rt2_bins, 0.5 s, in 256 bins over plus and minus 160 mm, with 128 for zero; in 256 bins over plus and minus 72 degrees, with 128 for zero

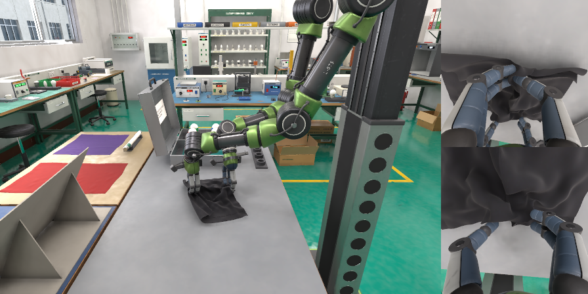R 419 5 41, 0 0 -100, 24 -97 -1, 53, tips 0 -36 145, 12 34 147, -12 35 147. L 573 65 55, 0 0 -100, 36 -93 0, 0, tips 0 5 141, 12 -6 144, -12 -8 144. Base. Camera 449 1000 634, 1 -92 -39, -100 -1 -1

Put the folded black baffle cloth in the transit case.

0 130 128 132 128 128 128 147 128 128 128 128 128 128 128 128 128 128 128 128 128 128 128 255 128 128 128 128 128 128 128 128 128 128 128 128
